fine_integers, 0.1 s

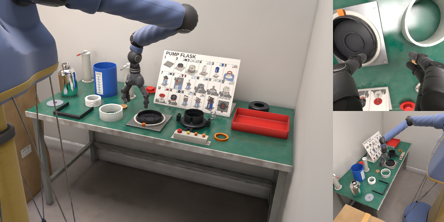R 725 -232 80, 0 -1 -100, 22 98 0, 110, tips 0 -71 177, 15 62 178, -15 61 178. Base. Camera -837 -968 846, 85 30 -43, 34 -94 2
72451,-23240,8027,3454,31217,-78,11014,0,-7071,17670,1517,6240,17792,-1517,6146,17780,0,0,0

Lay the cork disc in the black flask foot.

74767,-18553,7575,1401,31307,3,9174,0,-6271,17670,1517,5040,17792,-1517,4846,17780,-6,0,2
